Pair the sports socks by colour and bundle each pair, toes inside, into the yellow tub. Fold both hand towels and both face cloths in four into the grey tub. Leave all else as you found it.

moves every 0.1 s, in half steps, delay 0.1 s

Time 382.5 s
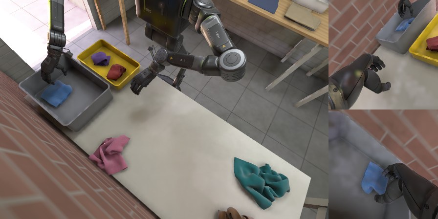C565 R363694386496600495441493420068t515506624i521588625m504588625r487588621l473587610e382612478 L480685369487599493585515550050t515486624i521421625m504421625r487420622l473418610e573611349

R518432516495500504500e498468532
R521426517495500504500e499464534
R522422515494500505500e500468538
R522426515494500505500e501472537
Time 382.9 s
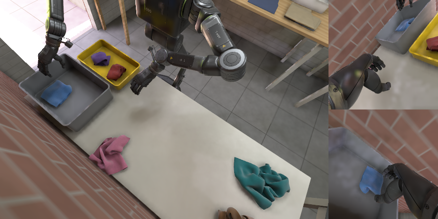C565 R367679388493599491441488420068t515506624i521588625m504588625r487588621l473587610e381605485 L480685369487599493585515550050t515486624i521421625m504421625r487420622l473418610e573611349

R514450512
R507480505498500501500
hold
hold
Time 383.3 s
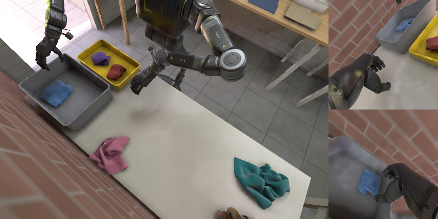C565 R369671390491599488441485421068t515506624i521588625m504588625r487588621l473587610e381602490 L480685369487599493585515550050t515486624i521421625m504421625r487420622l473418610e573612349

hold
hold
R492514496498496501500t500497500i500503500m500502500r501503500l499506498
R481530492498492501500m500503500
